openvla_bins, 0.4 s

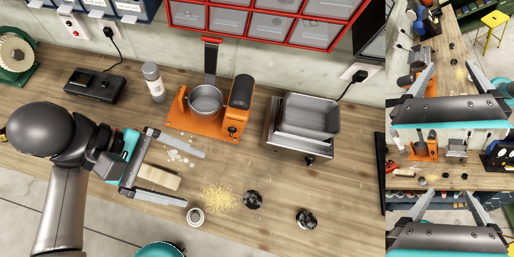R 109 447 271, 30 -49 81, 94 30 -17, 80. L -7 88 354, 79 38 48, -35 92 -15, 80. Camera 728, -5 -41 -91

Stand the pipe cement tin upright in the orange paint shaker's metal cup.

128 128 128 128 128 128 255 119 158 183 117 124 135 147
